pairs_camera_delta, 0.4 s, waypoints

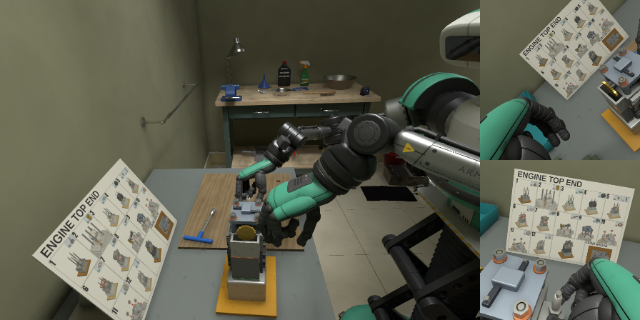R 24 127 738, -5 100 -2, -98 -4 19, 3, tips 16 35 124, 15 61 125, 6 44 71, -9 40 62, -21 39 56. L 85 132 474, 6 90 44, 97 4 -22, 24, tips 15 -28 124, 24 -66 125, 6 -67 125, -10 -40 66, -21 -39 59. Base. Camera 646, -4 -90 -44

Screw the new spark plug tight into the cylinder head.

R: position x=+1 y=+1 z=-1 rotation rx=+1.2 ry=+25.3 rz=+12.8 grip=-3 thumb thumb_x=+1 thumb_y=+0 thumb_z=+0 index index_x=+0 index_y=-1 index_z=+0 middle middle_x=+0 middle_y=+0 middle_z=+0 ring ring_x=+0 ring_y=+0 ring_z=-1 little little_x=+0 little_y=+0 little_z=+0 | L: position x=+0 y=+0 z=+0 grip=+1 thumb thumb_x=+0 thumb_y=+0 thumb_z=+0 ring ring_x=+0 ring_y=+0 ring_z=+0 little little_x=+0 little_y=+0 little_z=+0 | base forward=+0 left=+0 turn_left=+0.0
